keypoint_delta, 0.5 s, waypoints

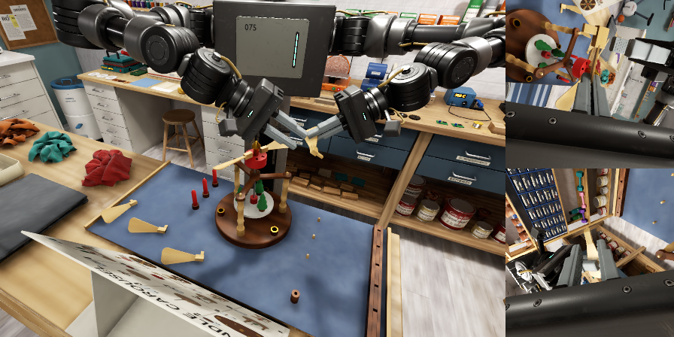R 94 252 453, 84 53 -9, -52 85 7, 22. L 143 272 501, -85 52 -6, -52 -85 6, 1. Camera 587, 2 59 81, 100 -3 0

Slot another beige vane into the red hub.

R528517496500498500500498499 L500500500502504500497496500
